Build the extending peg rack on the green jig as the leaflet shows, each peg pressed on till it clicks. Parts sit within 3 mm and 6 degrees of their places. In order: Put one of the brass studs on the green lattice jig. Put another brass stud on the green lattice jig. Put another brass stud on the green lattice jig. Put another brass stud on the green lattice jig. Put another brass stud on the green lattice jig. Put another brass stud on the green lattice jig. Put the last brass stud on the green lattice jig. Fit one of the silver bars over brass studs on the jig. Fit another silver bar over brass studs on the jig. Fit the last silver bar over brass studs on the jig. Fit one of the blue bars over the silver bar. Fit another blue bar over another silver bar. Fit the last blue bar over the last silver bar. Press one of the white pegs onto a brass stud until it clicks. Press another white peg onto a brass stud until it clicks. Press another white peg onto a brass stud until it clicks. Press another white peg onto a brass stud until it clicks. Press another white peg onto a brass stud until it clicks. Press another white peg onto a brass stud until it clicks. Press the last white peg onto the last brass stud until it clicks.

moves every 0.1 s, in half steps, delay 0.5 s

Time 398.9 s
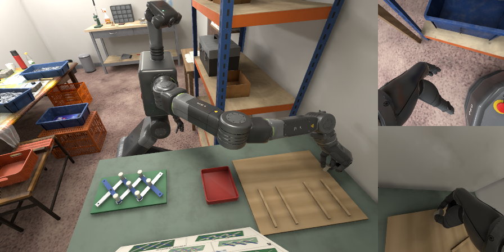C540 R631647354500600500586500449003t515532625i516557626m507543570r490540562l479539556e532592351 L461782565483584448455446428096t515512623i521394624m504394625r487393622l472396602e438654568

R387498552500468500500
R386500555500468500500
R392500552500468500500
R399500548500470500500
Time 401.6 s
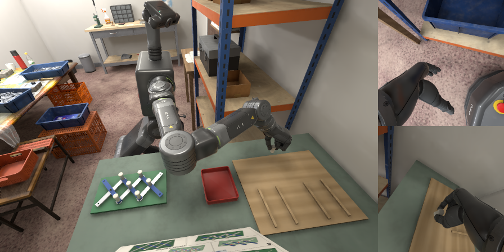C540 R578635368502600499599498489003t515532625i516558626m507544568r490541561l479540555e485590328 L460782564480584449453446430096t515512623i521394624m504394625r487393622l472396602e438654568

B435519419
B436518419
B438517422
B443516428
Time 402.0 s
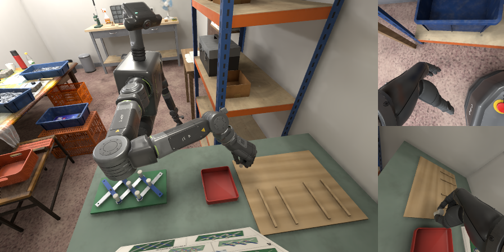C540 R545635353503600499597497474003t515532625i516558626m507544568r490541561l479540555e441590327 L457782564473584453443447438096t515512623i521394624m504394625r487393622l472396602e436654572

B448515435
B455512444
B463510453
B472507464
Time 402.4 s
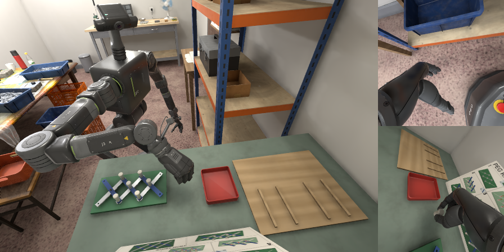C540 R483635338503600498587497450003t515532625i516558626m507544568r490541561l479540555e383590337 L453782564462584461429447455096t515512623i521394624m504394625r487393622l472396602e435654577

B481504477
B491501490
hold
R503500497501500503500
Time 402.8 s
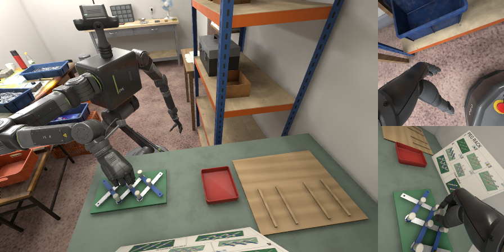C540 R437635337503600498576497435003t515532625i516558626m507544568r490541561l479540555e338590356 L450782565455584469421447469096t515512623i521394624m504394625r487393622l472396602e434654581

hold
hold
hold
hold
